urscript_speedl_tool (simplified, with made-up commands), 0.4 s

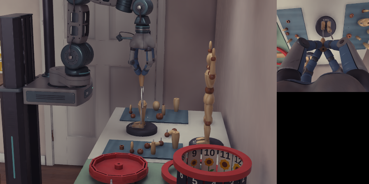R 19 357 1708, 0 100 0, 82 0 57, 14, tips 0 -16 157, 18 0 157, 0 17 158, -16 0 157. Base. Camera 631, 0 25 97, 100 -1 0

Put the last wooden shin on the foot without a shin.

speedl(in_tool([0.002, 0.006, 0.014, 0.00, 0.00, 0.00]), a=5)
rq_move(255)
set_thumb([0.000, 0.002, -0.002])
set_index([0.000, 0.000, 0.000])
set_middle([-0.003, -0.003, -0.003])
set_ring([-0.003, 0.000, 0.002])
set_base([0.000, 0.000, 0.000])
